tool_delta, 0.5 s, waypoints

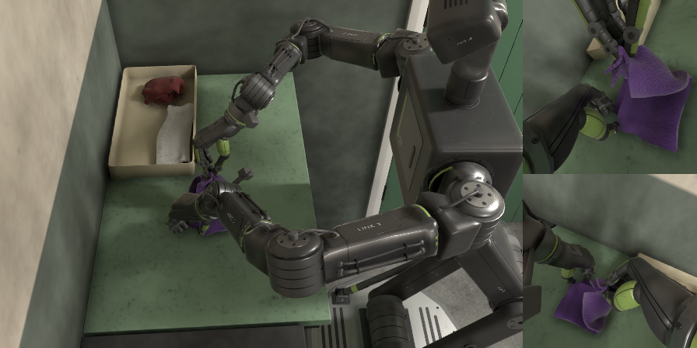R -117 993 914, -3 94 -33, -100 -5 -6, 0, tips 16 39 123, 22 52 125, 2 48 126, -12 47 122, -28 49 109. L -156 1082 824, -3 100 0, 81 2 -59, 23, tips 15 -28 125, 21 -66 125, 4 -66 125, -13 -67 122, -28 -69 109. Base. Camera 1959, 0 74 68, 100 0 0

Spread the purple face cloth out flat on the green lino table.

R501500500t504532483i497480490m503489493r500501500l500501500 L500501501500500496489t500494500i500504500m500505500r500507500l500507500 B500500500
